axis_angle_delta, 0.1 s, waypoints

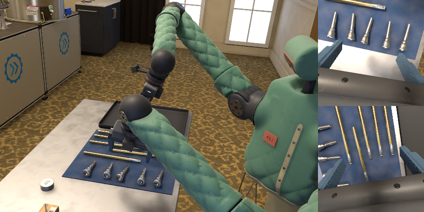R 558 -358 169, 25 -24 -94, -70 -71 0, 110. L 714 -172 131, -16 -38 -91, -69 70 -17, 110. Camera 1145 538 679, -55 -73 -42, -82 57 6

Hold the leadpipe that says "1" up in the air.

right position: 0.0 0.0 -0.1
left position: 0.0 0.0 0.0; rotation: -0.66 0.74 -0.10 0.2
